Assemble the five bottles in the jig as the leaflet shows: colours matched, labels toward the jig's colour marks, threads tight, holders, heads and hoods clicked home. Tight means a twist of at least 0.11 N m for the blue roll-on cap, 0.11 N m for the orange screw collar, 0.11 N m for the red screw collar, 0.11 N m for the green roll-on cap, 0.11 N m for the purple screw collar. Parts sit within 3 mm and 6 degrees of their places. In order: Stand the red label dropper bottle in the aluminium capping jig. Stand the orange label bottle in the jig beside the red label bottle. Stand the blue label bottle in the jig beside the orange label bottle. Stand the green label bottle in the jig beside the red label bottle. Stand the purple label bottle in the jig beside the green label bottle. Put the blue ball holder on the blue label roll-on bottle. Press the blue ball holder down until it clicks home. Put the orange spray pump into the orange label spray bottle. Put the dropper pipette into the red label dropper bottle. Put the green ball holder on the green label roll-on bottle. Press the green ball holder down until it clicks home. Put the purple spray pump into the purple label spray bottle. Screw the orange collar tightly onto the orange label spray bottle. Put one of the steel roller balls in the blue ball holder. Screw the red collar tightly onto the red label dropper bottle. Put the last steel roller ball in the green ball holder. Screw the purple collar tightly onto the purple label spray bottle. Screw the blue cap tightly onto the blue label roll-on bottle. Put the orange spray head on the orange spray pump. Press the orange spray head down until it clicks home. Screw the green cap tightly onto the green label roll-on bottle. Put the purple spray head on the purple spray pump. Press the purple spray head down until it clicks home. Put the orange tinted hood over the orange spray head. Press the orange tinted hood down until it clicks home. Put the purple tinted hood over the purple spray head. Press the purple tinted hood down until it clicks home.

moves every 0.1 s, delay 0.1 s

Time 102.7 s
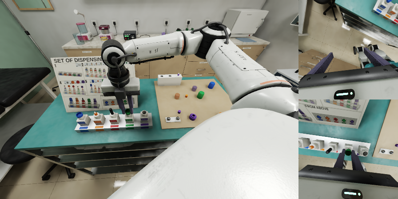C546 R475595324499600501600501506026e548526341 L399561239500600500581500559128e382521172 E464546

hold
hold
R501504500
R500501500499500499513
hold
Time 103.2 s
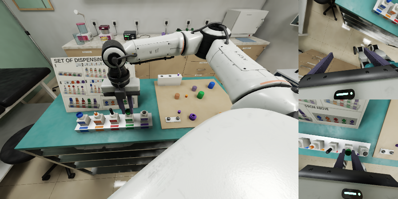C546 R475595323500600500600500506026e548526341 L400561239500600500581500559128e382521171 E464546

hold
hold
R500500500
hold
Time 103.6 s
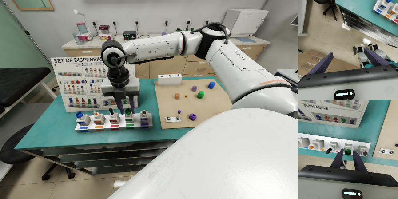C546 R475596323500600500600500506039e548526341 L400561239500600500581500559128e382521171 E464546

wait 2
R500495500
R500491500
R500490500
R500491500
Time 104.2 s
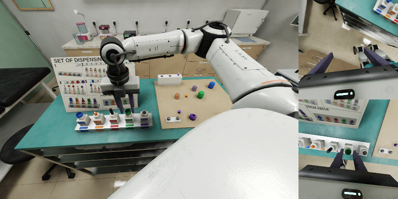C546 R475592323500600500600500506039e548524340 L400561239500600500581500559128e382521171 E464546

R500494500
hold
hold
R500500500501500500475
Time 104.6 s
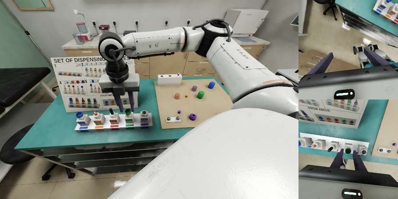C546 R475591323500600500600500506039e548524340 L400561239500600500581500559128e382521171 E464546

hold
hold
hold
R500501500
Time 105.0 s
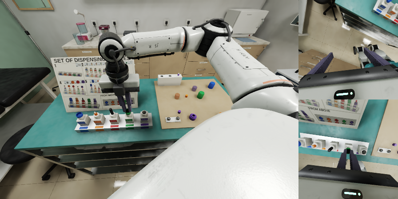C546 R475591323500600501600500506014e548524340 L400561239500600500581500559128e382521171 E464546

R500504500
R500508500
R500512500e499501500
R500514500
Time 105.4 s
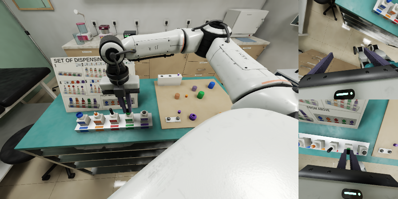C546 R475593323500600501600500506014e548524341 L399561239500600500581500559128e382521172 E464546

R500518501
R500521501
R500518500
hold
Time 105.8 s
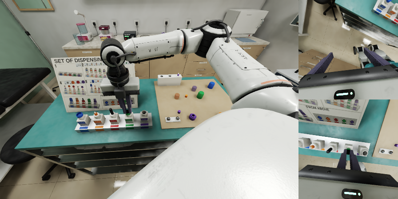C546 R475594324500600501600500506013e548525341 L399561239500600500581500559128e381521172 E464546

hold
R501513500
R501509500
R500504500
R501499500
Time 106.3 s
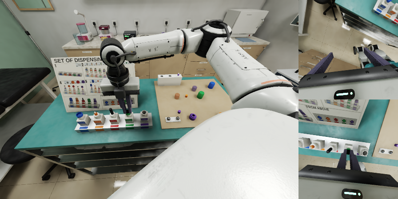C546 R475594323500600501600500506013e548524341 L399561239500600500581500559128e382521172 E464546

R502493501
R504486504500500500510
R514485516
R525488528
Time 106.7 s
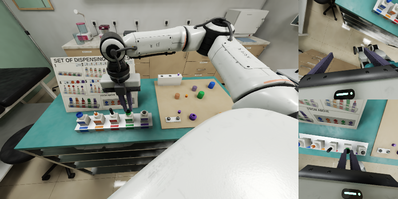C546 R480589328500600501600500506024e552523340 L400561239500600500581500559128e382521172 E464546

R532494535
R533498537
R534500538
R534500538e531503494
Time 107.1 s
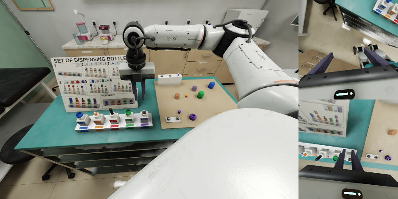C546 R494588345500600500600500506024e568525339 L400561239500600500581500559128e382521171 E464546

R534500538e528501493
R534499538
R534500538
R534500538
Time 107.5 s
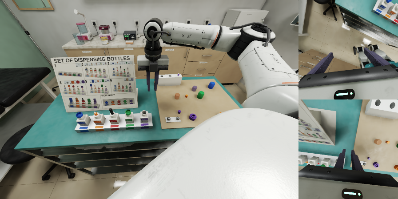C546 R508588359500600500600500506024e579527336 L400561239500600500581500559128e382521171 E464546

R534500538
R534500538
R534500538
R534501538
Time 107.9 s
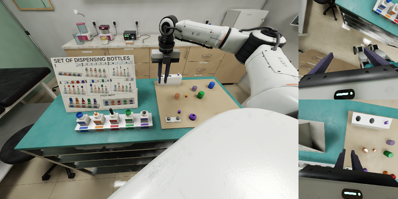C546 R524587378500600500600500506024e584529334 L400561239500600500581500559128e382521171 E464546

R534502538
R534503538e499497500
R533503538
R533503538
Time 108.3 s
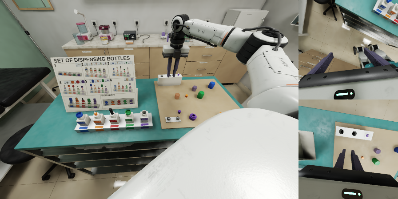C546 R540588395500600500600500506024e584528334 L400560239500600500581500559128e382521171 E464546

R532504536
R530503534
R522502526
R513501517
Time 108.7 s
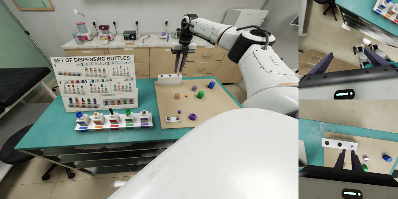C546 R550589407500600500600501506024e577529337 L400560239500600500581500559128e382521171 E464546

R506501508
hold
hold
hold
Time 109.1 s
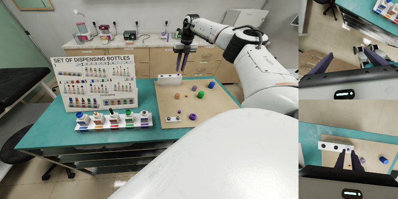C546 R552590409500600500600500506024e575529338 L400560239500600500581500559128e382521171 E464546

hold
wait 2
R500504501499500500500
R500509501
R499514500
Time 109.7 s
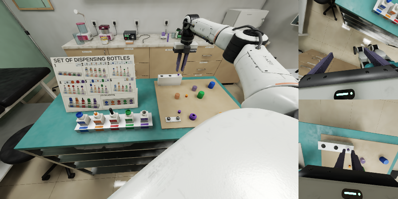C546 R552592409500600500600500506024e574529338 L400560239500600500581500559128e382521171 E464546

R500517500
R500515500
R500511500
hold
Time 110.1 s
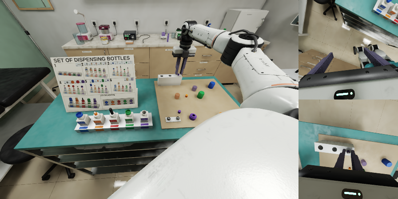C546 R552598409500600500600500506024e575532338 L400560239500600500581500559128e382521171 E464546

R500501500
hold
R500500500500500500486
hold
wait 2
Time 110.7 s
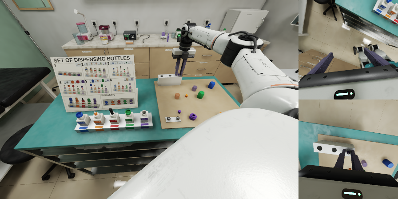C546 R552598409500600500600500506023e575532338 L400560239500600500581500559128e382521171 E464546

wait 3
R500500500500500500497
hold
hold
R500492500
R500483500
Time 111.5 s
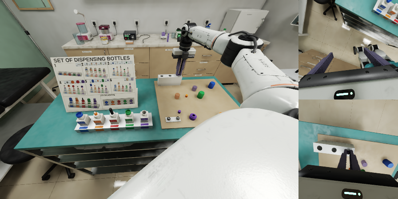C546 R552597409500600500600500506012e575532338 L400560239500600500581500559128e382521171 E464546

R500469500
R499458500
R499451500
R497452497
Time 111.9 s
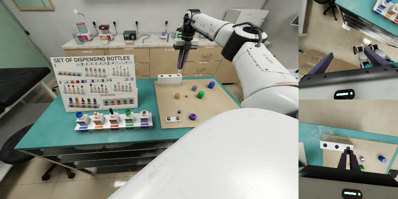C546 R552577409500600500600500506012e572525338 L400560239500600500581500559128e382521171 E464546

R489463484
R480476471
R475488462
R472495458
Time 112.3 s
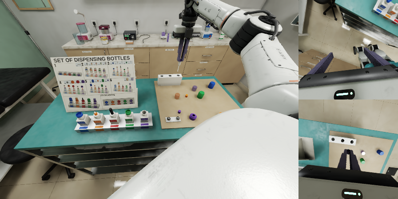C546 R544568398500600500600499506012e579521335 L400560239500600500581500559128e382521172 E464546

R471499457e520501492
R470499457499500501500e514499494
R470500457
R470500457
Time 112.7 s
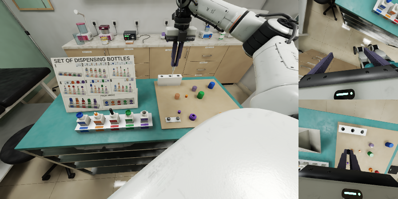C546 R530567378500600501600499506012e586522332 L400561239500600500581500559128e382521171 E464546

R470500457
R469499456
R469499456
R469500457e491495503
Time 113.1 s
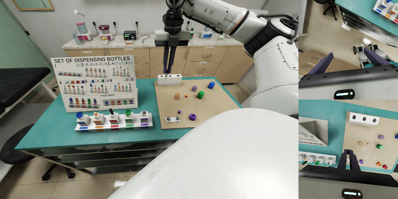C546 R517567359500600501600500506012e585522333 L400561239500600500581500559128e382521171 E464546

R470504457e489493503
R470508457e487494504
R470511457
R471513458
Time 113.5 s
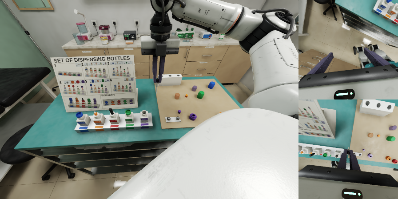C546 R506569342500600501600500506012e579519335 L400561239500600500581500559128e382521171 E464546

R472513460
R474511462
R481508472
R488505482e489496502
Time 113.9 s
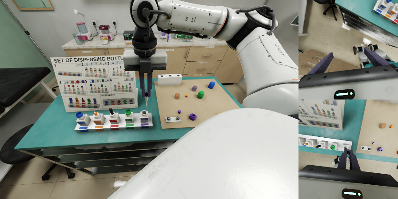C546 R495574327500600500600499506012e569517337 L400561239500600500581500559128e382521172 E464546

R494503492e495496500
hold
R500500500
hold
hold
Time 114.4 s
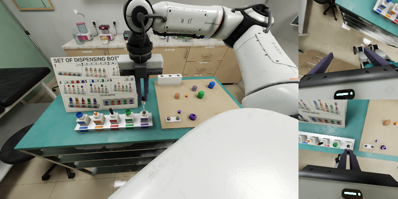C546 R494575324500600500600500506012e567516337 L400561239500600500581500559128e382521171 E464546

hold
hold
R500507501
R500516501
R501527501
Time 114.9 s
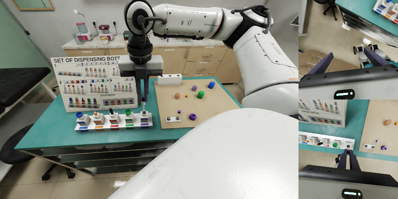C546 R494578325500600500600500506012e568518338 L400561239500600500581500559128e382521171 E464546

R500534500
R500533499
R500528500
R500521500
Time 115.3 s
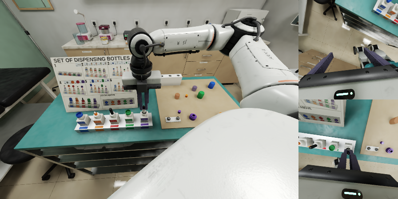C546 R494592325500600500600500506012e568524339 L400561239500600500581500559128e382521171 E464546

R500515500
R500508500
hold
hold
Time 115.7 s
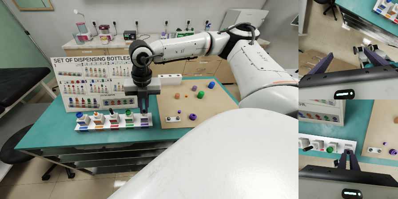C546 R494596325500600500600500506012e568526339 L400561239500600500581500559128e382521171 E464546

R500500500500500500513
hold
hold
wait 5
R502492500
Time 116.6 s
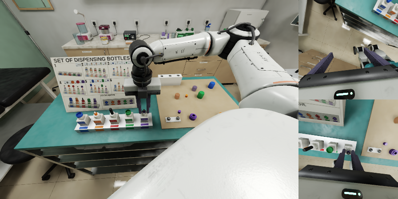C546 R494596325500600500600500506025e568526339 L400561239500600500581500559128e382521171 E464546

R507483502500500500525e508491497
R520478505
R535479508
R546490510
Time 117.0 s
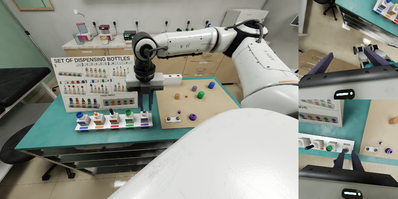C546 R503588327500600500600500506050e578524336 L400561239500600500581500559128e382521171 E464546

R551502511
R552508510
R553509510
R553509509
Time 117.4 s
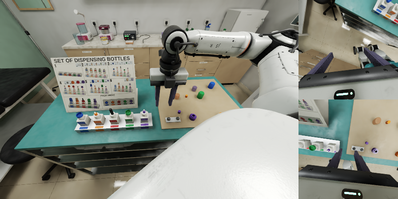C546 R525590332499600500600501506050e600531324 L400561239500600500581500559128e382521171 E464546

R553509508
R553510507
R553510507e532519455
R553509506
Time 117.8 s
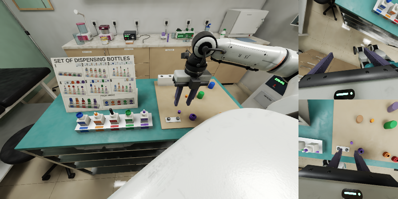C546 R549594335499600500600501506050e618539305 L400561239500600500581500559128e382521171 E464546

R553509505
R553511503
R553512501e515515455
R553512499e512508456
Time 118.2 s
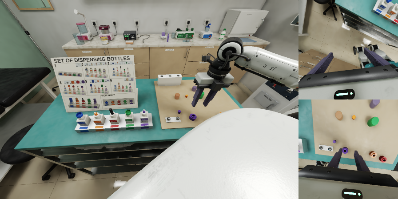C546 R573599336499600500600501506050e626546285 L400561239500600500581500559128e382521171 E464546

R552512497e509499459
R552512495
R548511494
R536509494
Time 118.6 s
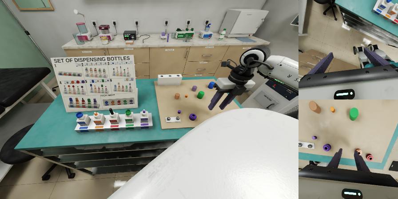C546 R593604335499600499600501506050e629546268 L400561239500600500581500559128e382521171 E464546

R522506495
R511503497
hold
hold
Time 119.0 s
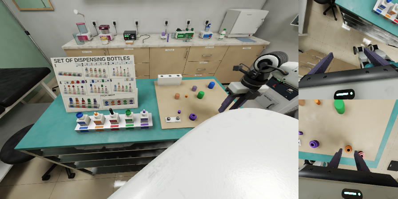C546 R601606333500600500600500506050e629546264 L400561239500600500581500559128e382521171 E464546

hold
hold
hold
hold
R499505500501500500500
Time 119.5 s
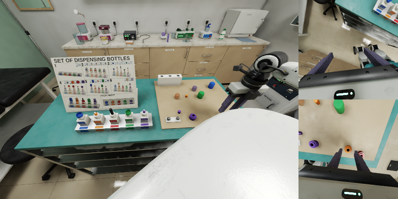C546 R601606333500600500600500506050e629546264 L400561239500600500581500559128e382521171 E464546

R499512500e499505498
R500519500e499506499
R500523500
R500520500
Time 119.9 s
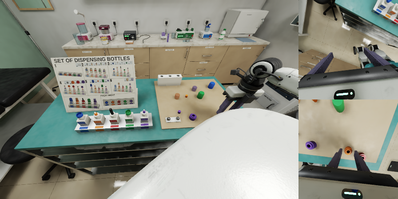C546 R601614333500600500600500506050e629547263 L400561239500600500581500559128e382521171 E464546

R500513500
R500506500
R500502500
hold
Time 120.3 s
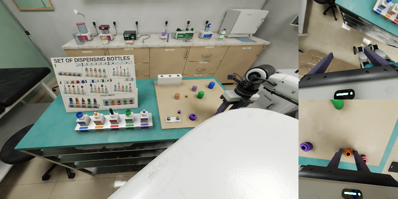C546 R601617333500600501600500506050e629547263 L400561239500600500581500559128e382521171 E464546

R500500500500500500480
hold
hold
hold
hold
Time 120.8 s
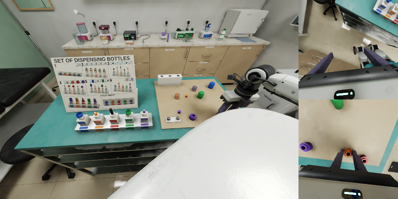C546 R601617333500600501600500506035e629547263 L400561239500600500581500559128e382521171 E464546

hold
R500500500500500500494
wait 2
R497492500500499500500
R492484499500498500500
R477481498500495500500e500500509
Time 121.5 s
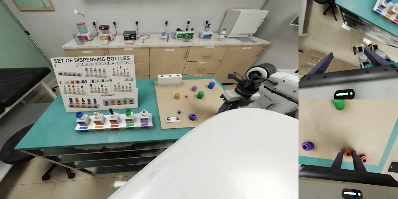C546 R598613333500600501600500509035e629546263 L400561239500600500581500559128e382521171 E464546

R462482497500492500500e499501518
R453483497499490500500e499498527
R450485497499489501500e498495532
R449486496500489501500e495495536
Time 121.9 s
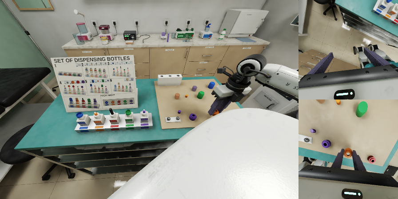C546 R578605331500600500597500524035e629545274 L400561239500600500581500559128e382521171 E464546

R449486496500489500500e492494542
R448487496500489501500e488491546
R448487496499489501500e484490549
R449486496499489501500
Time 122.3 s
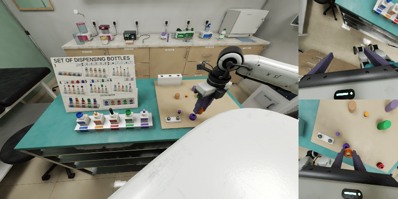C546 R558600330500600500592499538035e623542295 L400561239500600500581500559128e382521171 E464546

R449486497500489501500
R448486497500489501500
R449486496500489501500
R449486496500489501500
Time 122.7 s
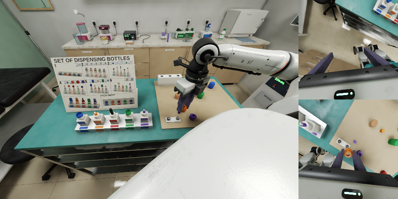C546 R535594328500600501585499553035e609535317 L400561239500600500581500559128e382521171 E464546

R448487496500489501500
R448487497500489500500e450480535
R449486496500489500500e450478528
R449486497500489501500
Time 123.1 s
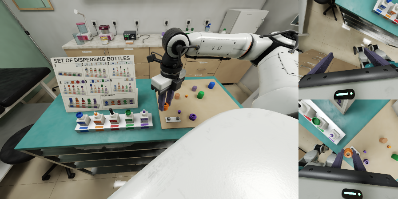C546 R509587326501600501573499568035e586525333 L400561239500600500581500559128e382520171 E464546

R448488497500489501500
R448490496500489501500
R448493496500489501500
R447495496500489501500
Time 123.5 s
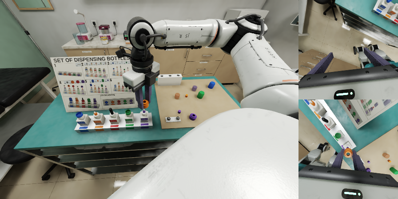C546 R486583324501600500560500580035e562520339 L400560239500600500581500559128e382521172 E464546

R447496496500489501500
R447496497501489501500e449492497
R447497497501488501500
R447499497501488501500
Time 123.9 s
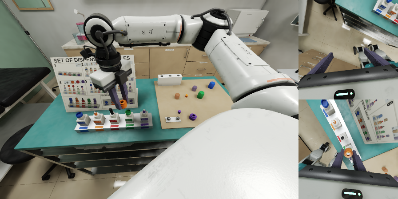C546 R463581322501600500545500589035e538518338 L400561239500600500581500559128e382521172 E464546

R448503497500489501500
R450508498500489501500
R454512498501490501500
R465512499501493501500
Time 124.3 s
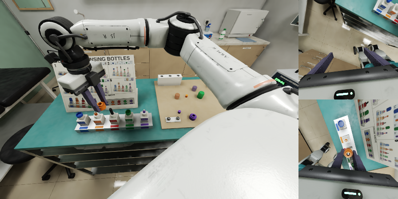C546 R442585320501600500531500595035e517521331 L400561239500600500581500559128e382521171 E464546

R478509500501495501500
R490504501
hold
hold
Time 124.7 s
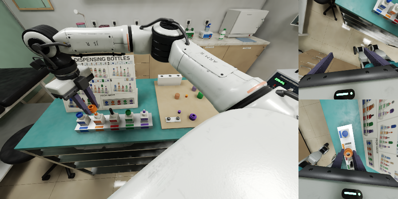C546 R437587320500600501528499596035e512522329 L400561239500600500581500559128e382521171 E464546

hold
hold
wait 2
R500505501
R500511501499500500500
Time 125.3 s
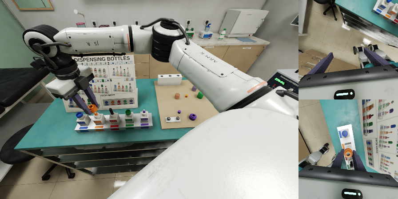C546 R438587321500600501528499596035e512523329 L400561239500600500581500559128e382521171 E464546

R500517501
R500520501
R500518500
R500513500
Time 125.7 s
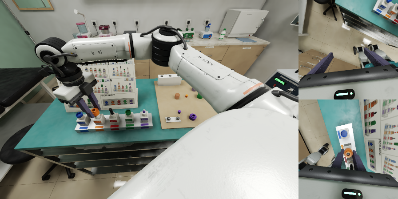C546 R438596321500600500528500596035e512527330 L400561239500600500581500559128e382521171 E464546

R499510500
R500509500
R500505500
hold
